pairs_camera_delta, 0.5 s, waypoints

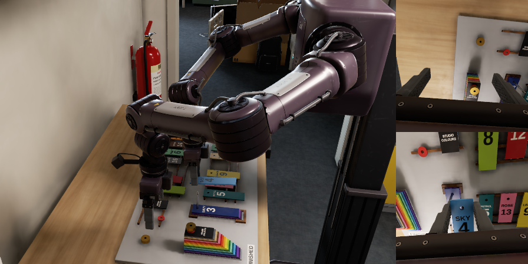R -7 145 1276, 5 91 42, 13 -42 90, 39. L -112 198 1041, -3 86 50, 12 -50 86, 110. Base. Camera 1632, 3 -86 -50

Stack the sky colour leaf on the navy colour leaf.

R: position x=+6 y=+29 z=-23 rotation rx=-1.0 ry=+0.2 rz=-0.3 grip=-5 | L: position x=+0 y=+0 z=+0 | base forward=+0 left=+0 turn_left=+0.0
